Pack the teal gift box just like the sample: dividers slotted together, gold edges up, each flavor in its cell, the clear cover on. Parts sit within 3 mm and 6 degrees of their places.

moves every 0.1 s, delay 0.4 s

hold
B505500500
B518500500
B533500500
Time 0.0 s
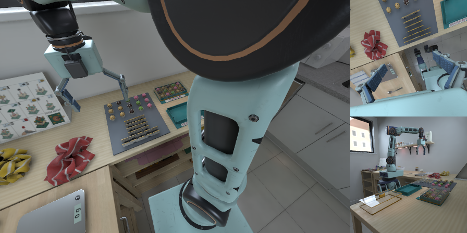C549 R438575328500600499593500536138e509502276

B541500500
B538500500
B523500500
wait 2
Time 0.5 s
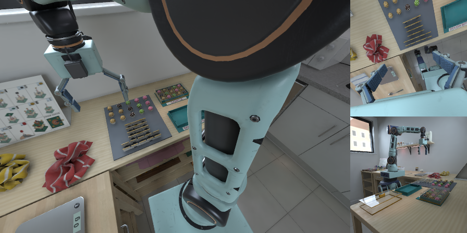C549 R438575328500600499593500536138e509502276

hold
hold
hold
hold
R502512501500508500460
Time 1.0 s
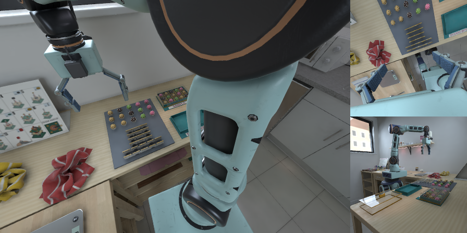C549 R438575328500600499593501536138e509502276

R504525502500517500460
R506534503500523500460
R508539503500526500460
R509541503500528500460
R509540502501528500460
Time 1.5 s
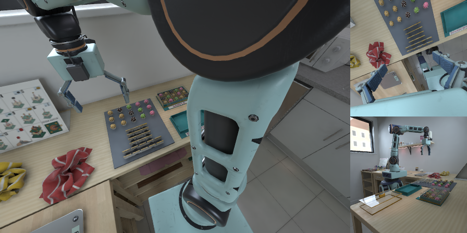C549 R439580329500600499597500524130e509502276

R511540501501528500460
R512540500501528501460
R514540499500528501460
R516538497500528500470
R519536494500528500500
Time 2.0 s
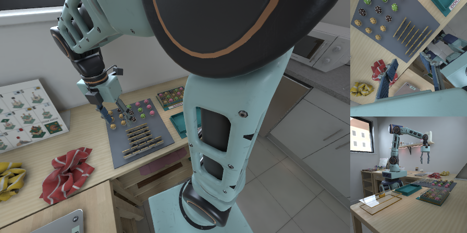C549 R444605330500600500594500467053e507503278

R521535492501528500500
R521534492501528500500
R519535492500526500500
R514532494500517500500
R508526497500508500500
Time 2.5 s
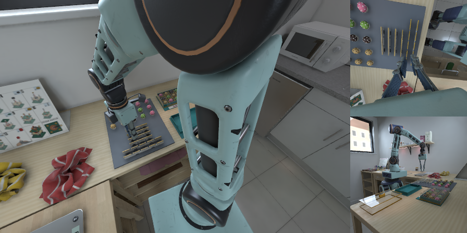C549 R453624328500600500568500426015e506503279

R503518498
R501511500
R500505500
R500502500
hold
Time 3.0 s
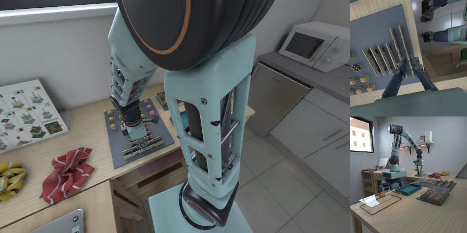C549 R459639326500600500544500410015e501505283

hold
R500500500
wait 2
R499505502
R498511504500501500500
R498513503
R499513501
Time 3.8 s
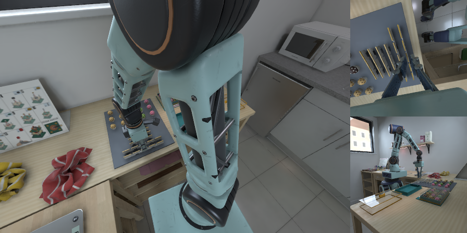C549 R459641326500600500545500411015e500505284

R500511500
R500508500
hold
hold
hold
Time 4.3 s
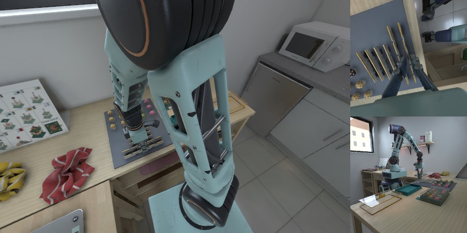C549 R458647327500600500544500410015e495507288

R500500500500500500484
hold
hold
hold
R500495500
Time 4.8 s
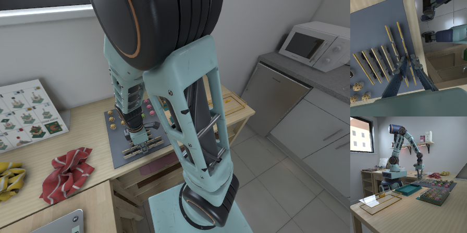C549 R458648327500600500544500410015e494508288

R500488500
R507479506
R517473516
R530476527500500500500
R540486537
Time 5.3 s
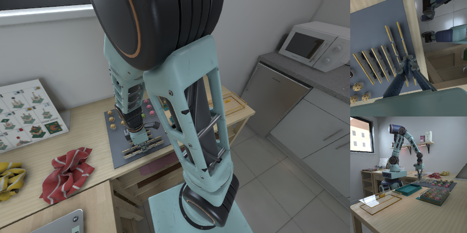C549 R458647327500600500544500410002e496507287

R546494542
R547498543
R547500542
R547501543
R547501544
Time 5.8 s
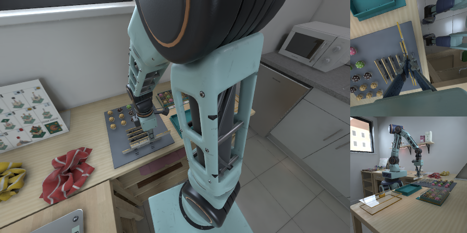C549 R476636343499600500544500410002e505504287

R547500543
R547500542501500499500
R546502541
R538506535
R527510525
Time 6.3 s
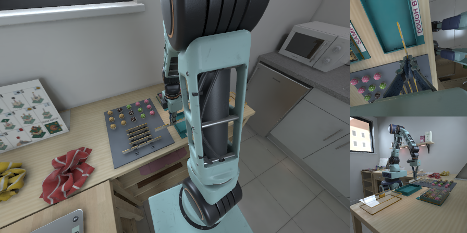C549 R499636364499600499544500410002e507508300

R514511514
R505509505
R501507500
R499504499
R499502500
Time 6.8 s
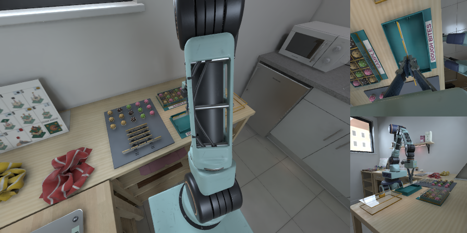C549 R520640383499600500544500410002e510515314

hold
hold
hold
R499501501
R498502503500500499500
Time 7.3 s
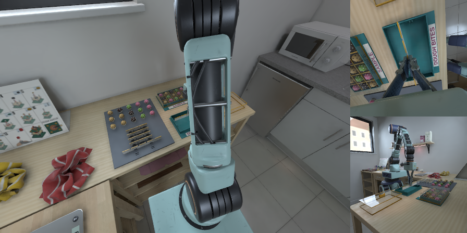C549 R520642383500600501544501410002e510515315

R498503504
R498503504
R499503503
R499504501
R500505500
R500505500
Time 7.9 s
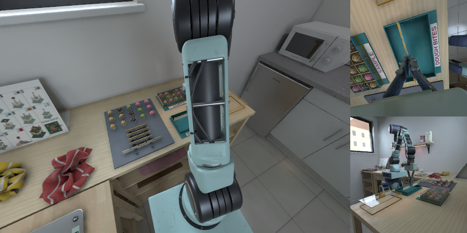C549 R519643385501600500544500410002e509517317

R500506500
R500505500
R500505500
R500505500499500500500
R500505500
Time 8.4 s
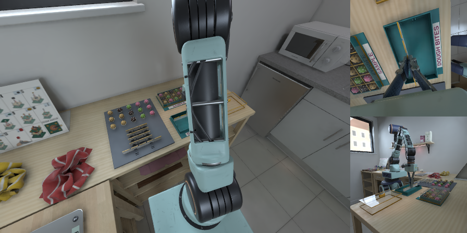C549 R519645385500600500544500410002e508518319

R500505500
R500505500
R500505500
R500504500
hold
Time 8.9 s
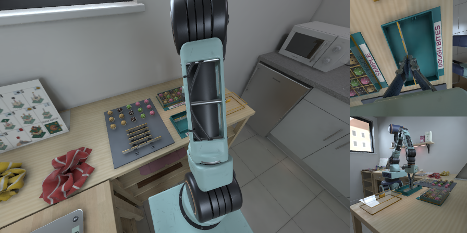C549 R519648385501600500544499410002e508519320

hold
R500501500500499500510
hold
R500501500500500500500
hold
R500497500
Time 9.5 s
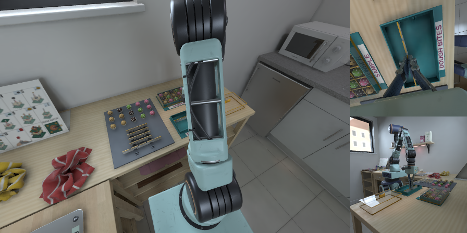C549 R519650385500600500545500411003e508520321

R500489500
R497479498
R486472489
R473472478
R461482468
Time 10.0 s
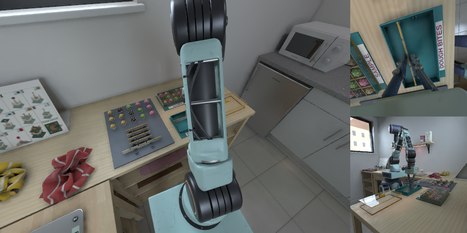C549 R519649385500600500545500411016e508519320

R454492463
R452498462
R451500461
R450500460500500501500
R452500461
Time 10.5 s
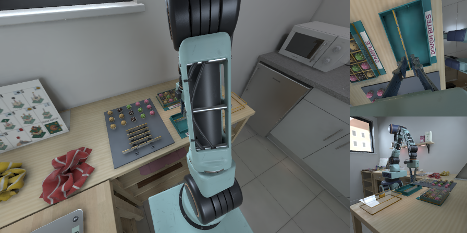C549 R506637374501600500545500411016e505510304

R451500460
R452501462
R454503464
R458505466
R469508474499499501500
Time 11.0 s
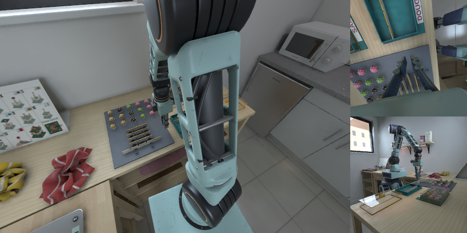C549 R476637350501600501545500410016e501506291

R480511484
R491510494
R497508498
R500505500
hold
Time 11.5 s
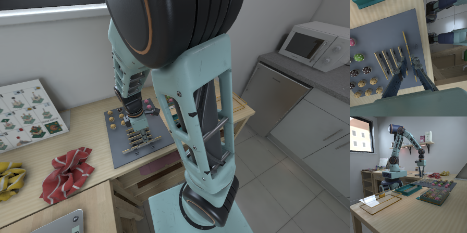C549 R457639335501600500545500411016e496507287

R500501500
hold
hold
R501501500
R500507500500501500500
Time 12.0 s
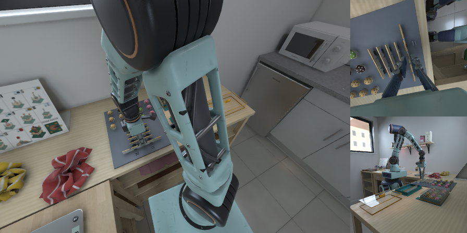C549 R455643334500600500545500411016e494508288

R499513500
R499514500
R500511500
R500506500
hold
hold
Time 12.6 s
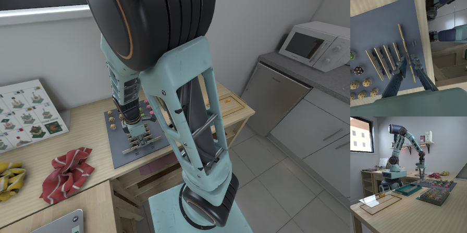C549 R455647334500600500545500410016e491509291

hold
R500499500501501500484
hold
R500500500500500500500
hold
hold
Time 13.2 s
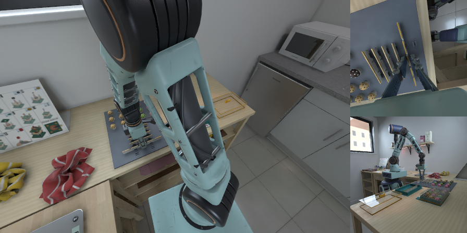C549 R455649334500600500544500410016e490510291

hold
R500496500
R500489500
R507480504
R519474512
R533477520
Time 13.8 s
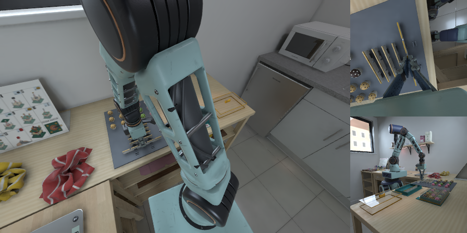C549 R455648334500600500544500410002e491509291

R545486527
R551494531
R553498533
R553500533
R554501533
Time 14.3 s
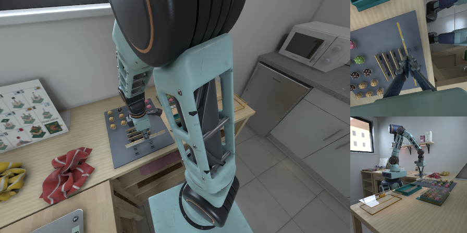C549 R469637342500600500544500410002e501505288

R554500533
R553500533
R552501532
R551503530
R543506526
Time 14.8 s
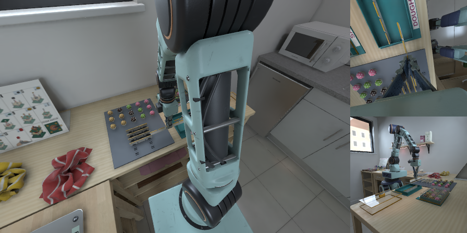C549 R495637358499600500544500410002e507507296

R529510518
R516511510
R506509503
R501506501
R499504500
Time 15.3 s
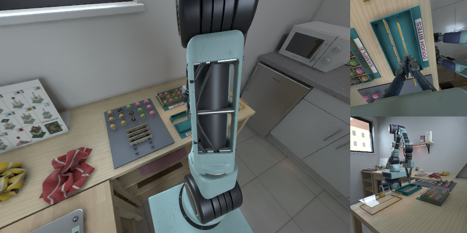C549 R522639375499600500544501410002e511512309

hold
hold
hold
hold
R500502500
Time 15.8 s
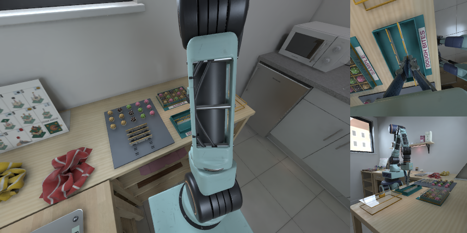C549 R524642376500600501544501410002e511513311

R500503499499500499500
R500505499
R500505500
R500505500
R500505500
R500505500
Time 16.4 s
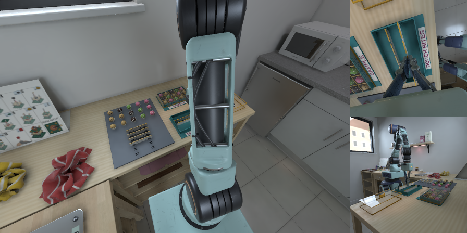C549 R524644376501600500544499410002e510514312

R500506500
R499506500
R499505500
R500505500
R500505500
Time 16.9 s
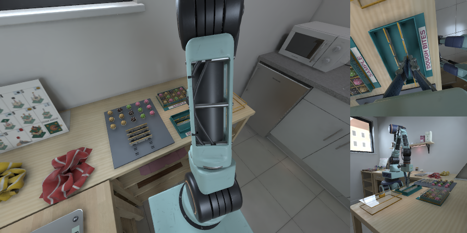C549 R524646376500600500544500410002e510515314

R500504500
R500504500
R500504500
hold
hold
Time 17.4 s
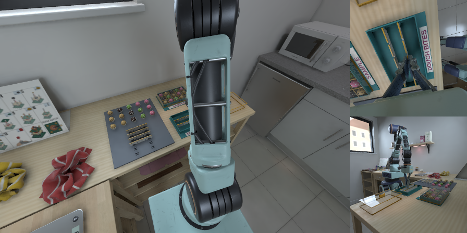C549 R524649376501600500544500410002e510516316

hold
R501501500499500501510
hold
hold
hold
R499495500
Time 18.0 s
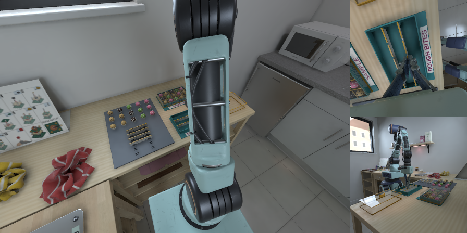C549 R524650376501600500544500410004e510516316

R499485500
R492476496
R478472489
R463477482
R452487477
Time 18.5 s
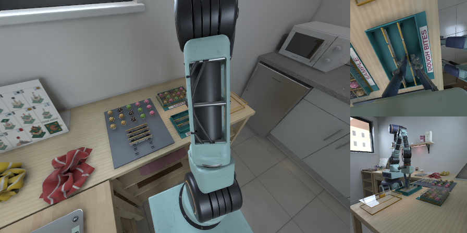C549 R523645375500600500544499410016e510515314

R446495474
R444499473500500501500
R445500473
R444500473
R444500474
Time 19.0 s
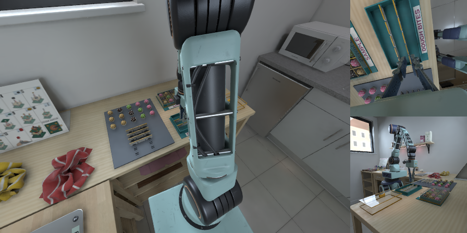C549 R500637364501600500544499410016e506508300

R445501473499499501500
R446501474
R448503475
R457506479
R469509486
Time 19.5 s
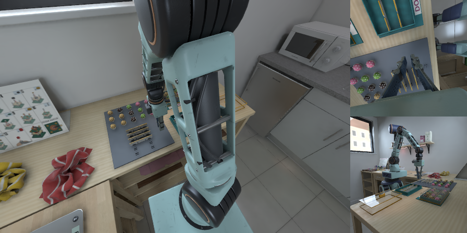C549 R469637349501600500545499411016e499507292

R483511492500500502500
R493510497
R499507499
R501504501
hold
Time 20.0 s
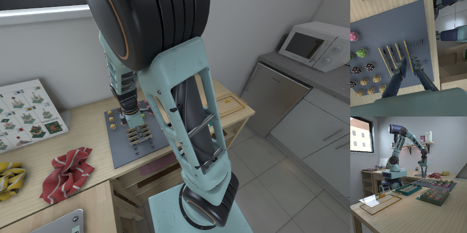C549 R452641340500600499545499411016e491509291

hold
R500500500
hold
hold
R501507499500500499500
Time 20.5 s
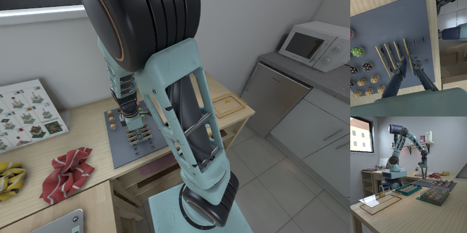C549 R451643340499600499545500411016e490510292

R501513499
R501514500500501499500
R500510501
R500505500
R500502500
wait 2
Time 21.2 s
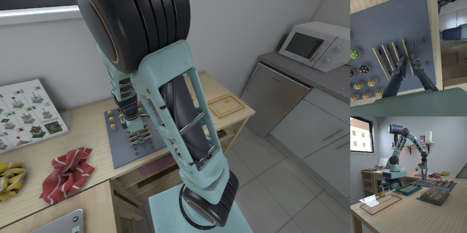C549 R452648340501600499544499410016e486512294

R500500500501500500484
hold
R500500500500500500500
hold
hold
hold
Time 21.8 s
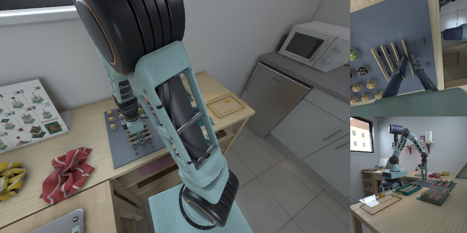C549 R452649340500600500544500410012e486512294

R500496500
R500488500
R506480503500499500500
R516474509500496500500
R529476517500490500500
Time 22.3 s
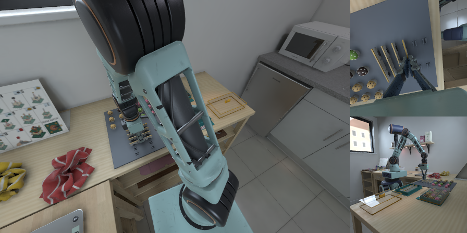C549 R452649340501600500544500410002e487512294

R541485523499481499500
R547494526499475499500
R547499527500473499500
R548500526500473499500
R548500526500472499500
